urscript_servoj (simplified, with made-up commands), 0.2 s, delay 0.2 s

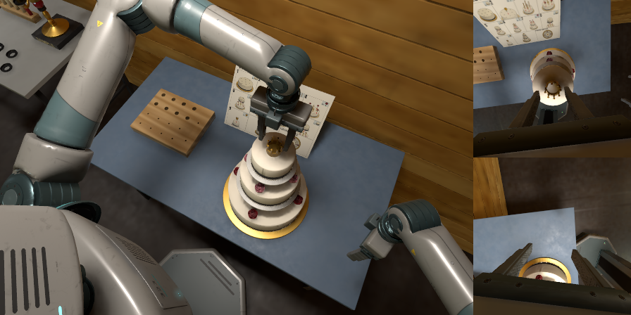R joints 101 55 -111 112 -89 76 -33, 554 -317 301, 0 1 -100, -100 0 0, 99. L joints 116 19 -105 102 113 -80 93, 555 27 465, 0 0 -100, 26 -96 0, 62. Torso joints 786. Base. Camera 231 -172 1116, 30 33 -90, 69 -72 -3
right: servoj([1.7617, 0.9553, -1.9384, 1.9609, -1.5499, 1.3275, -0.5834])
right: rq_move(58)
left: servoj([2.0214, 0.3274, -1.8329, 1.7760, 1.9675, -1.3894, 1.6219])
left: rq_move(132)
set_torso([0.786])
set_base([0.000, 0.000, 0.0000])

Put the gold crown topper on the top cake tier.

right: servoj([1.7625, 0.9545, -1.9380, 1.9605, -1.5492, 1.3284, -0.5831])
left: servoj([2.1320, 0.4709, -1.7942, 1.9750, 2.0461, -1.4280, 1.6790])
set_base([0.000, 0.000, 0.0001])
